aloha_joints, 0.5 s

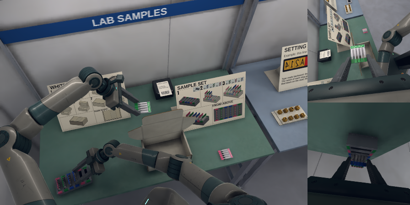R joints 43 -7 -67 61 -100 48 121, 523 334 66, -13 81 -57, -99 -16 -1, 56. L joints 92 28 -82 93 111 -69 -32, 619 -24 423, -6 -57 -82, -99 11 0, 56. Torso joints 904. Base. Camera 13 33 1292, 57 -13 -81, -24 -97 -2
[1.613, 0.487, -1.423, 1.630, 1.934, -1.205, -0.563, 0.44, 0.743, -0.125, -1.169, 1.068, -1.742, 0.845, 2.116, 0.44, 0.904, 0.000, 0.000, 0.000]

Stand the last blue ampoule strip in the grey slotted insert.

[1.613, 0.487, -1.423, 1.630, 1.934, -1.205, -0.562, 0.39, 0.745, -0.122, -1.169, 1.072, -1.743, 0.848, 2.120, 0.53, 0.904, 0.000, 0.000, 0.000]
